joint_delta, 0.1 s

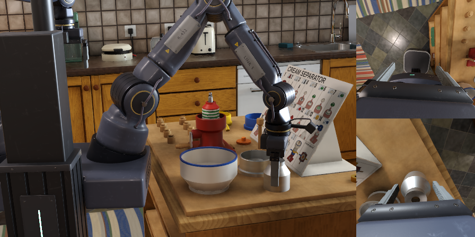R joints 62 26 -44 107 36 38 -18, 21 -587 833, 0 1 -100, -95 30 0, 90. L joints -36 18 1 95 -17 80 42, 374 50 1107, 0 0 -100, 0 -100 0, 110. Torso joints 511. Base. Camera -1197 -342 1328, 97 2 -26, 1 -100 -4

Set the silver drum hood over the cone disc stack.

R500500500500500500500479 B500500500
